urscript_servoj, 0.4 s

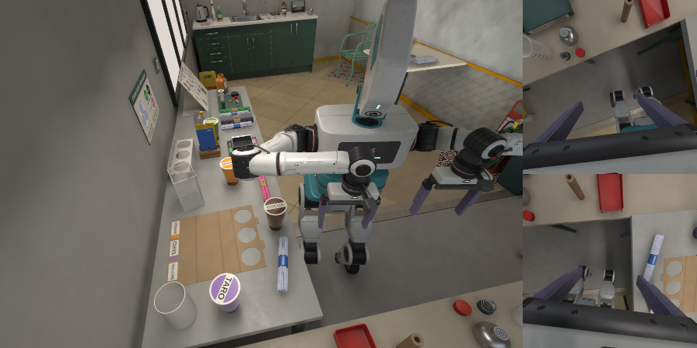R joints 110 34 -85 114 -68 98 -97, 358 -106 216, 0 0 -100, 0 -100 0, 128. L joints 116 51 -84 124 119 -102 77, 322 189 239, 0 0 -100, 0 -100 0, 128. Torso joints 328. Base. Camera 824 -318 862, -74 -6 -68, -4 100 -5
servoj([1.9229, 0.5933, -1.4788, 1.9953, -1.1812, 1.7062, -1.6981]) # right
rq_move(0) # right
servoj([2.0256, 0.8896, -1.4638, 2.1624, 2.0748, -1.7777, 1.3446]) # left
rq_move(0) # left
set_torso([0.328])
set_base([0.000, 0.000, 0.0000])

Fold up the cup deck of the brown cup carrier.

servoj([1.9247, 0.5940, -1.4774, 1.9999, -1.1800, 1.7060, -1.6941]) # right
servoj([2.0277, 0.8909, -1.4620, 2.1667, 2.0771, -1.7775, 1.3480]) # left
set_base([0.068, 0.000, 0.0000])
